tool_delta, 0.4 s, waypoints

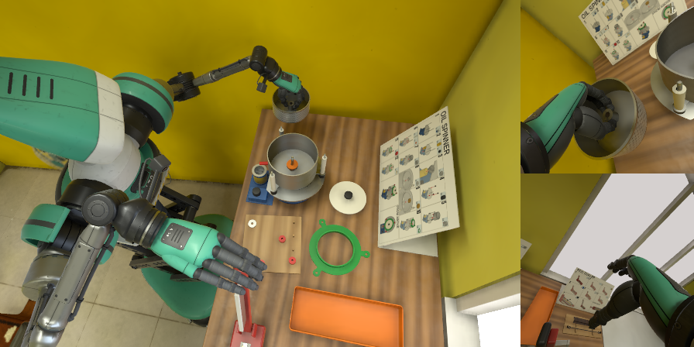R -92 558 148, 46 87 -19, 80 -50 -33, 96, tips 15 -12 123, 21 106 124, 4 106 125, -13 107 122, -28 104 102. L 37 924 820, 0 100 0, -99 0 10, 16, tips 15 -31 124, 24 -62 125, 6 -62 125, -10 -42 56, -22 -42 51. Base. Camera 1129, -7 86 50, 100 8 0

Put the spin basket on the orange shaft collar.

R500500500 L559473432500501500485t501485496i499508498m500507497r500500500l501500500 B500500500
